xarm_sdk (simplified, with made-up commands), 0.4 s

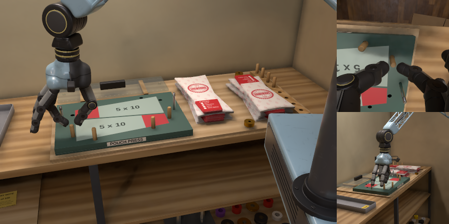R 406 707 88, -3 8 -100, -29 95 9, 13, tips 0 -19 175, 30 95 176, 0 17 177, -30 95 176. Camera -432 396 582, 87 4 -49, 4 -100 -1
arm.set_servo_cartesian([405.6, 706.6, 87.8, 174.9, -0.2, -163.0])
arm.set_gripper_position(71)
arm.move_thumb(0.0, -18.9, 174.7)
arm.move_index(30.3, 95.0, 176.2)
arm.move_middle(0.0, 17.1, 177.2)
arm.move_ring(-30.3, 95.2, 175.6)

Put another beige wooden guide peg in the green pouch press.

arm.set_servo_cartesian([442.6, 640.5, 138.2, 175.0, -0.3, -163.0])
arm.set_gripper_position(109)
arm.move_thumb(0.0, -22.0, 175.7)
arm.move_index(30.3, 116.8, 163.4)
arm.move_middle(0.0, 20.1, 177.2)
arm.move_ring(-30.3, 115.2, 164.6)
